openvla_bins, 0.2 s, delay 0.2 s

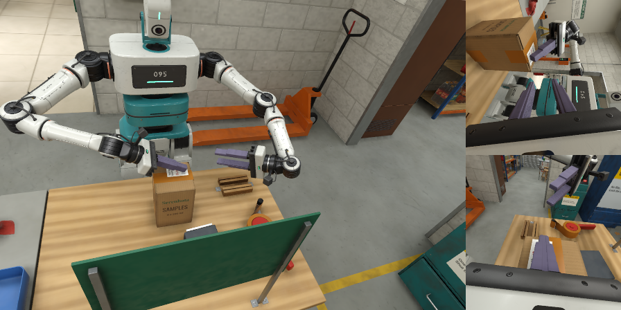R -184 47 1040, 77 28 58, 25 69 -68, 0. L -48 6 1031, -96 -14 26, -10 -67 -73, 40. Base. Camera 1793, 17 -72 -67

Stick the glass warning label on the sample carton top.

126 116 115 128 129 127 30 129 128 128 128 128 128 81 128 128 128
